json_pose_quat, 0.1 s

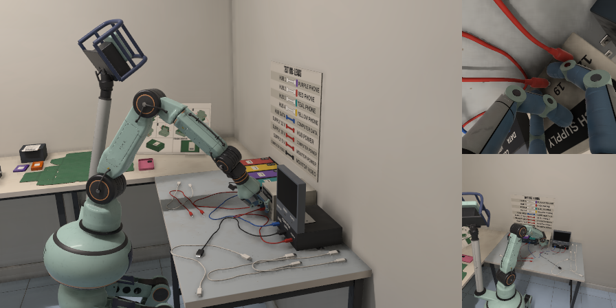R 544 -186 24, 51 2 -86, 86 6 51, 34, tips 0 28 101, 21 7 145, -23 8 143. Base. Camera 90 -1595 710, 22 93 -30, 97 -24 -2
{"arm": {"position": [0.544, -0.186, 0.024], "rotation": [0.188, 0.660, 0.702, 0.189], "gripper": 0.034, "thumb": [0.000, 0.028, 0.101], "index": [0.021, 0.007, 0.145], "middle": [-0.023, 0.008, 0.143]}, "base": [0.000, 0.000, 0.000]}

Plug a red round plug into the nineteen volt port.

{"arm": {"position": [0.548, -0.187, 0.024], "rotation": [0.187, 0.656, 0.706, 0.188], "gripper": 0.039, "thumb": [0.000, 0.028, 0.103], "index": [0.021, 0.006, 0.142], "middle": [-0.023, 0.024, 0.145]}}
